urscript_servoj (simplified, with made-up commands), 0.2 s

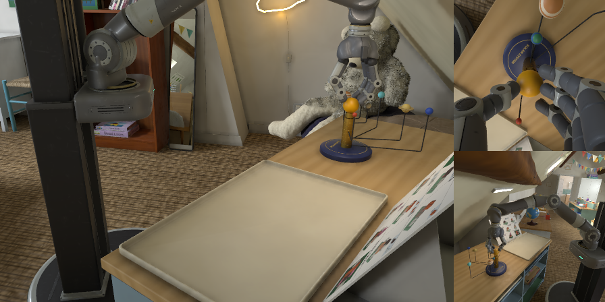R joints 19 51 24 59 -45 87 -17, 761 -87 907, 1 0 -100, 99 -10 1, 30, tips 0 -26 175, 30 22 178, 0 27 178, -30 21 178. Torso joints 657. Base. Camera 237 -1189 1207, 12 92 -38, 99 -13 0
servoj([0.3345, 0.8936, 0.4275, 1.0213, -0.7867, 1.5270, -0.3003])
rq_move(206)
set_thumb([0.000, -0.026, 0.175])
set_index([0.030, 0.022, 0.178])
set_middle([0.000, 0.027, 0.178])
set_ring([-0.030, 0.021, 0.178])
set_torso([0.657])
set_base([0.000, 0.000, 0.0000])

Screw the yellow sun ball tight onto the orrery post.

servoj([0.2985, 0.8887, 0.3495, 1.0117, -0.7251, 1.5290, 0.0843])
rq_move(232)
set_thumb([0.000, -0.025, 0.175])
set_middle([0.000, 0.022, 0.177])
set_ring([-0.030, 0.022, 0.178])
